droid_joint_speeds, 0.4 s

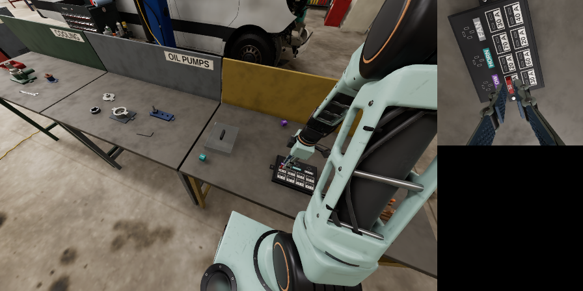R joints -20 25 -22 126 17 32 74, 411 3 80, 0 0 -100, -100 -1 0, 18. Torso joints 431. Base. Camera -13 164 677, 53 23 -81, 40 -92 0

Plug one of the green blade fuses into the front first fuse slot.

[0.37, -0.06, -0.06, 0.00, -0.03, 0.06, -0.40, 0.83, 0.000, 0.000, 0.000, 0.000]
